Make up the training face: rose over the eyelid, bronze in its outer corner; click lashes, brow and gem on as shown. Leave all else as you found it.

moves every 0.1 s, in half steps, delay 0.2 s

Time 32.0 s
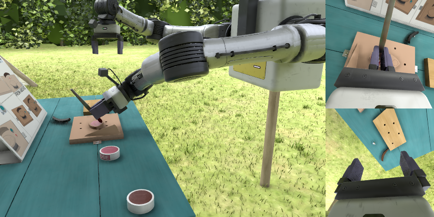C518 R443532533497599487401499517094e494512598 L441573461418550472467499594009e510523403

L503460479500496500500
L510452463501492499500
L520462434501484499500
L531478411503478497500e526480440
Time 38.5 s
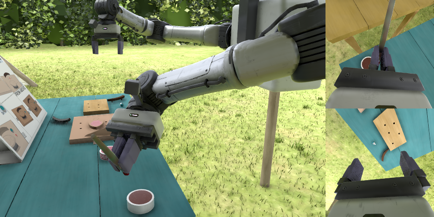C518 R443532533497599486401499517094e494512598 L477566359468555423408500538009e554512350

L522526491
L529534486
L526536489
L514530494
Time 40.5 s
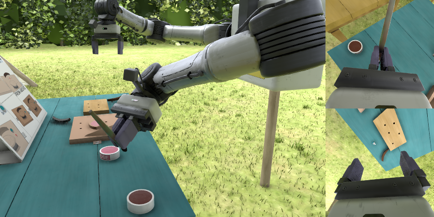C518 R443532532497599487401500517094e494512599 L472563384452554431417499556009e545512355

L457496602499522501500e438500558
L457496602497522503500
L457502602497522503500
L457496602499520504500
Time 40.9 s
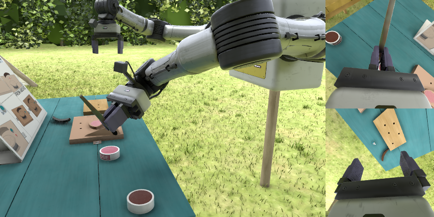C518 R443532532497599486401499517094e494512598 L462563405441553439427498569009e532510367

L457500602496520504500e447502571
L456500604496522504500e452498573
L456500604497522506500e456502574
L457502602497522506500
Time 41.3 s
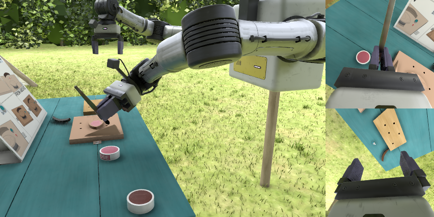C518 R443532532497599486401499517094e494512598 L453562427431549447438498579009e520512381

L457504602496522504500
L457506602496522504500
L457506602496520504500e472512577
L460508599496520504500e475510580
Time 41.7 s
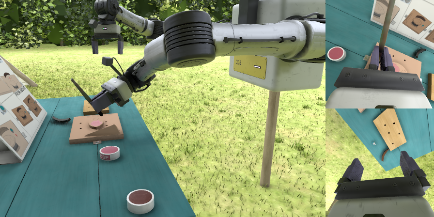C518 R443532532497599487401499517094e494512598 L445563446423546456450499586009e512513397

L464514583497518506500e481512567
L470524559497516506500
L480534528497510503500
L490540502
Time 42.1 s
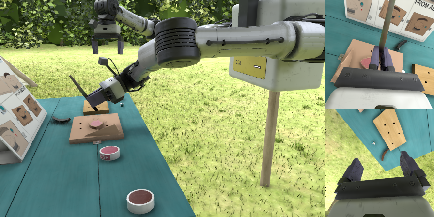C518 R443532533497599487401499517094e494512598 L436565469415542467464499593009e507516413

L495534493e500514503
L498522496e499500507
L496508507e496488519
L494504519e497488524
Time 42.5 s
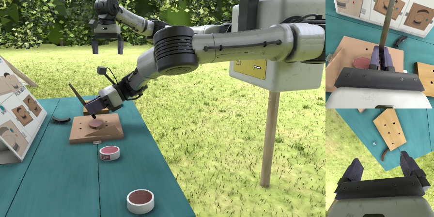C518 R443532532497599486401499517094e494512598 L434573470414540469467500594009e506521417

L492504526e495500528
L492504526e497504524
L495504523
L498504517
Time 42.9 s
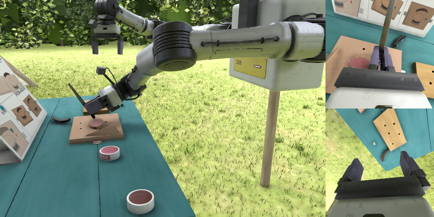C518 R443532532497599486401499516094e494512598 L433573473414540468466501594009e505518421

L502504510
hold
hold
hold
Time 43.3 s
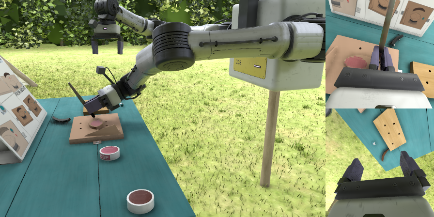C518 R443532532497599486401499516094e494512599 L432573475414540469466501594009e505519424

L504504498
L505504494
L508504486
L510504477
L512506473
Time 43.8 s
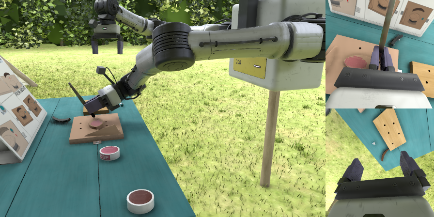C518 R443532533497599486401499517094e494512599 L432573475414540470467500594009e505519423

L510504474
L506504481
hold
L499504501
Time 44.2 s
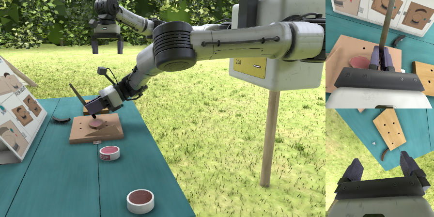C518 R443532533497599486401499517094e494512599 L434573471414541470467499594009e506518419

L495504512
L492504520
L491504527
L495504528
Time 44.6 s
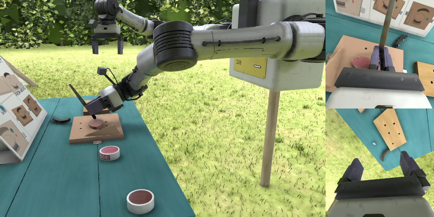C518 R443532532497599486401499516094e494512598 L434573471414541469466501594009e506518419

L502504527
hold
hold
L506504497
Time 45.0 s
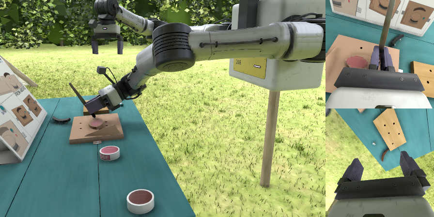C518 R443532532497599486401499517094e494512599 L433573475414540468466501594009e505519423

L510504490
L511504483
L510506477
L510504474
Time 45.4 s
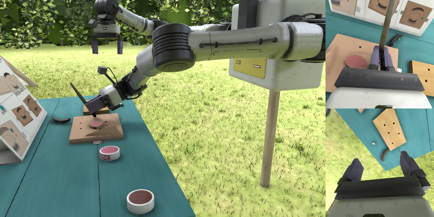C518 R443532533497599487401499517094e494512599 L433573475414540470467499594009e505519422

L509504476
L506504481
hold
L499504501
